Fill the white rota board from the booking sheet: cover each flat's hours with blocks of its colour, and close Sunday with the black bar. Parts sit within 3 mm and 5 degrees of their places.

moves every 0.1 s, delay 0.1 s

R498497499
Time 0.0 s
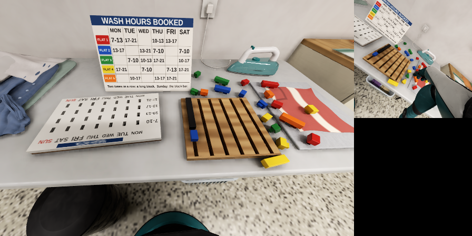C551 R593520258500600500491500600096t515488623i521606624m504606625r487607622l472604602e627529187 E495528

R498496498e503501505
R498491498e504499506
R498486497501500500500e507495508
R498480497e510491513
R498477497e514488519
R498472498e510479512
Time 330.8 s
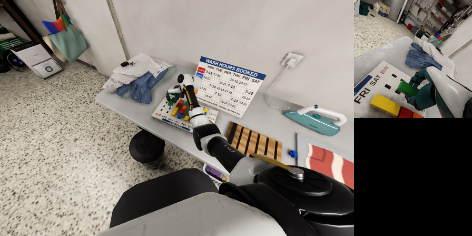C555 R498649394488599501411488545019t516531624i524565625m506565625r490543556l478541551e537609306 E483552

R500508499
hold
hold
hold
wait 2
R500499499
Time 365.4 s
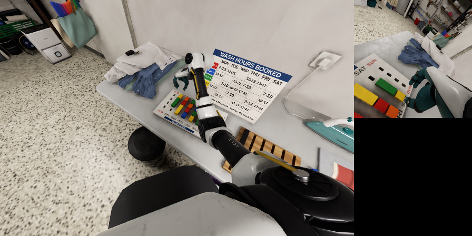C557 R514627391501600501413500548031t515524625i524569625m506570626r490540566l478539559e543606308 E483552

R510500496500502500500t500497500i500504500m500503500
R523501492500505500500t500493500i500508500m500507500
R539502488500508500500
R547502485500510501500
R553502484500511501500
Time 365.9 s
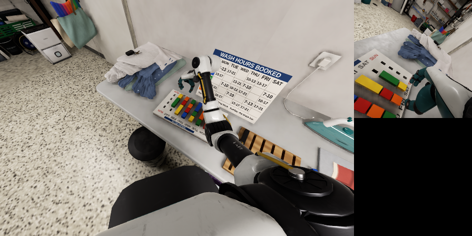C557 R525628388501600501416500555043t515518625i524576625m506576626r490540566l478539559e551609305 E483552

R554502483500511500500
R554502483500511500500
R554502483500511500500
R554502483500511501500
R554502484500511501500
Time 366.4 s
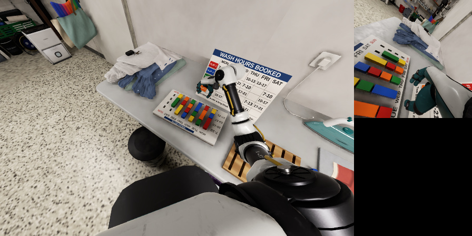C557 R552630381500600501428499570045t514517625i524577625m506577626r490540566l478539559e580611293 E483552

R554503483500511500500
R552502484500511500500
R548502485500510500500
R542501487500509501500
R532500489500506501500
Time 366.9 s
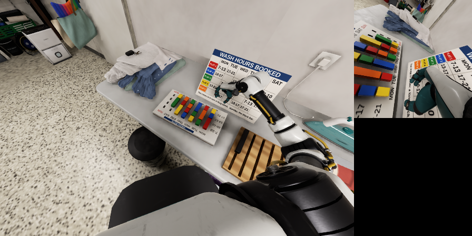C557 R577632374499600501442499582045t514517625i524577625m506577626r490540566l478539559e611594279 E483552

R521499492500504500500
R510499496
R503499498500501500500
hold
hold
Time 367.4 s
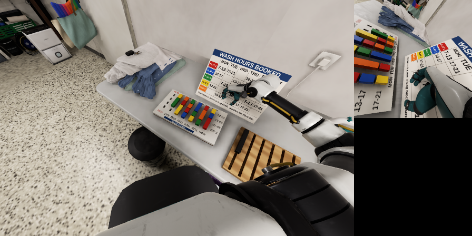C557 R585632371499600501447499585045t514517625i524577625m506577626r490540566l478539559e622577274 E483552

hold
B500500497
B500500490
R499498499 B500500479
B500500467
B500500456
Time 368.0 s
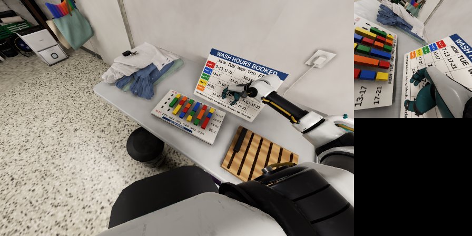C557 R585632371499600501447499585045t514517625i524577625m506577626r490540566l478539559e622576274 E483552

B500500447
B500500439
B500500431
B500500426
B500500422
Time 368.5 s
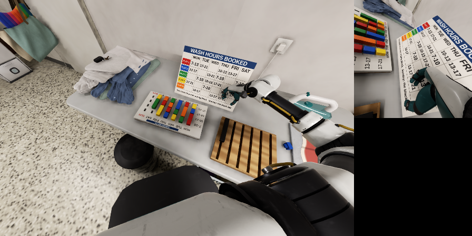C557 R585632371499600501447499585045t514517625i524577625m506577626r490540566l478539559e622577274 E483552

B500500420
B500500420
B500500421
B500500424
B500500430
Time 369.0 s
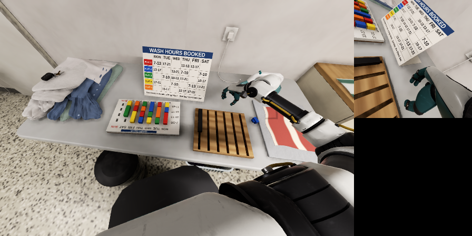C557 R585632371499600501447499585045t514517625i524577625m506577626r490540566l478539559e622577274 E483552

B500500436
B500500444
B500500454
B500500463
B500500474
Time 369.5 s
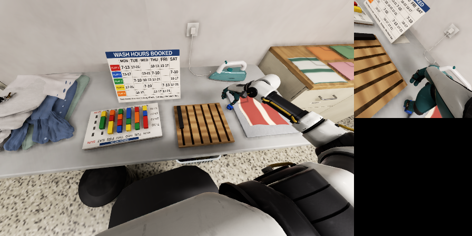C557 R585632371499600501447498585045t514517625i524577625m506577626r490540566l478539559e622577274 E483552

B500500486
hold
hold
hold
R501501504 B500500500
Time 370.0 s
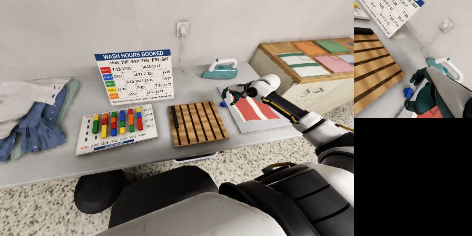C557 R585632371499600501447498585045t514517625i524577625m506577626r490540566l478539559e622577274 E483552

R503504509
R504512516
R504518521499499499500
R503524520
R502527516
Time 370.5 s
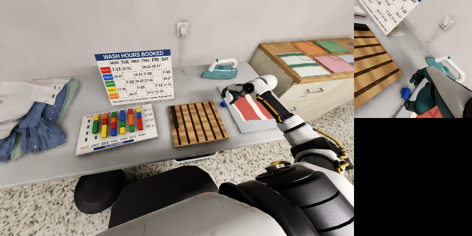C557 R587637377499600500447499585045t514517625i524577625m506577626r490540566l478539559e613592278 E483552

R502526508
R500523503
R500517499
R499513499500500499500
R500507499
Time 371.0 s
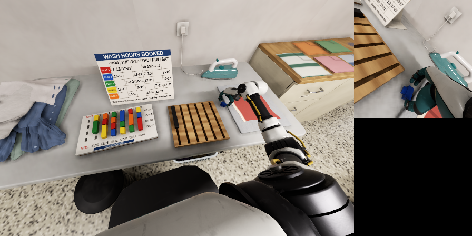C557 R587649382499600500446500584045t515517625i524577625m506577626r490540566l478539559e602602283 E483552

hold
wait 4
R500497499
hold
R500497499
hold
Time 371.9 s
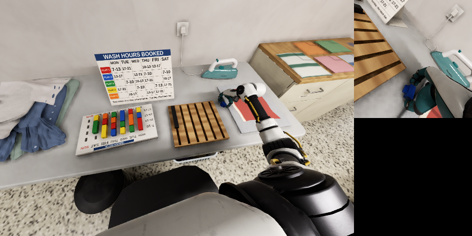C557 R588651382500600500446500584045t514517625i524577625m506577626r490540566l478539559e601603283 E483552

hold
Rt501507500i500495500m500494500
hold
Ri500495500m500494500
Rt500505500i500495500m500494499
Rt499500500i500495500m500499499
Rt500502499i500499500m500498499
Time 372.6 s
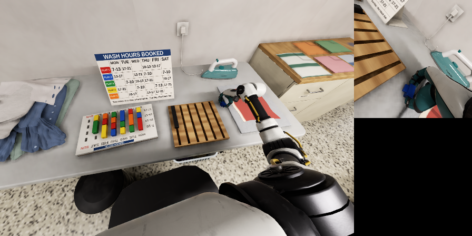C557 R588651382500600500446500584034t515522625i524571625m506571626r490540566l478539559e601603283 E483552

Rt500509498i500498499m500496499r500500499
Rt502516496i499496499m500493498r500500497l501500497
Rt502519495i499493498m500491497
Ri499492498r500500497
Rt501517496i499491498m500490497r500500497l501500498
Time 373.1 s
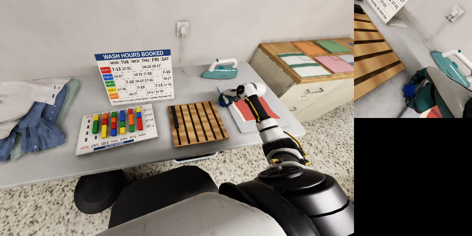C557 R588651382500600500446500584031t516524624i524571625m506570625r490540564l479539557e601603283 E483552

Rl501500498
Rr500500497l500500498
Rr500500497l500500498
hold
R499496499r500501498l500501498
R499485499
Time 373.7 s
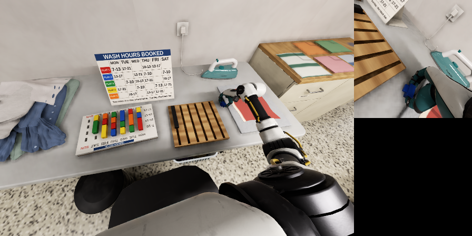C557 R588651382500600500446500584031t515524624i524570625m507570625r490540559l479539553e601603283 E483552

R498473497501498500500
R490467488501492500500r499501499l500501499
R480469477500486500500
R473478470500481500500
R470487467499479500500r500501499l500501499
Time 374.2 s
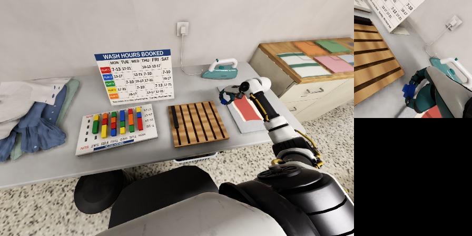C557 R584641378500600500438500579031t515524624i524570625m507570625r490541557l478541552e608597280 E483552

R469494467499479501500
R470497468499479501500
R470498468500478501500m499491497r500502499
R470498468500478500500
R470498467500479500500
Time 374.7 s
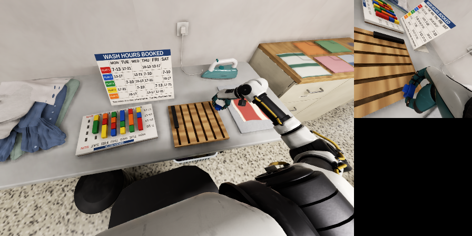C557 R570638363500600500415500552031t515524624i524570625m506570625r490542556l478542551e615590276 E483552

R470498468500479500500
R470499468499479500500
R470498468499479501500
R470498469499479501500
R471498469500479500500
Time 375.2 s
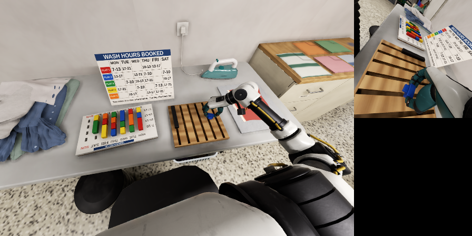C557 R556638347500600500402500518031t515524624i524570625m506570625r490543556l478542551e615593274 E483552

R473499472500481500500
R476501475500484500500
R480506479499487500500
R484509483499489500500
R490512489500493500500
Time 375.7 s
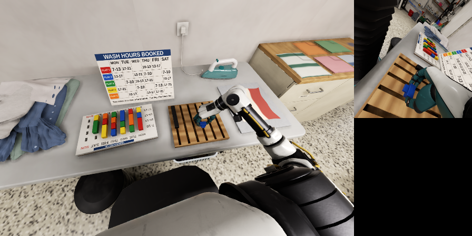C557 R544639334500600500401500488031t515524624i524570625m506570625r490543556l478542551e606605272 E483552

R495513495
R499509498
hold
hold
hold
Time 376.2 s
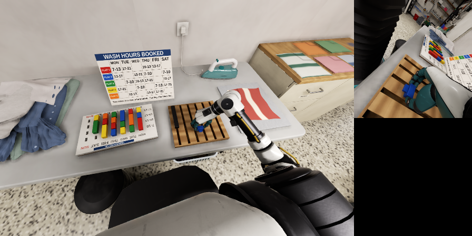C557 R541644331500600500402500482031t515524624i524570625m506570625r490543556l478542551e601611270 E483552

hold
hold
R499499500
hold
R498499500
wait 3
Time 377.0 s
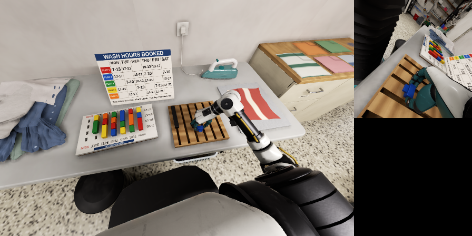C557 R541644331500600500402500482031t515524624i524570625m506570625r490543556l478542551e600611270 E483552

R500500500
R500502501500499499500
R500504501499498498500
R499504501
R499503500
hold
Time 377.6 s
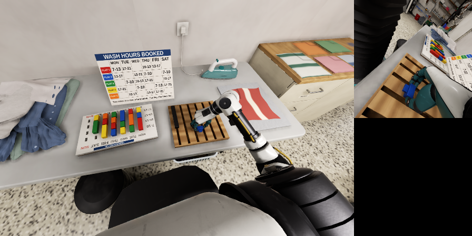C557 R541646332501600499402501480031t515524624i524570625m506570625r490543556l478542551e597614271 E483552

R499501499
hold
hold
R499499499
hold
hold
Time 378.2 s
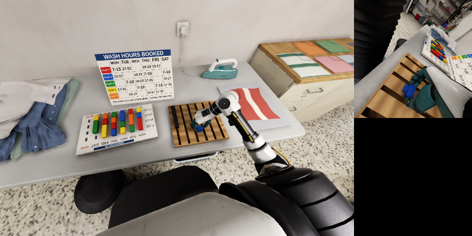C557 R541646332502600499402501480031t515524624i523570625m506569625r490543556l478542551e596614270 E483552

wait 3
R500499499t500511498i500495499m500495499
Rt500502500i500499500m500499500
Rt500498500i500502500m500502500
Rt500497500i500504500m500504500
Rt500494500i500507500m500507500r500499501l500499501
Rt500494500r500499502
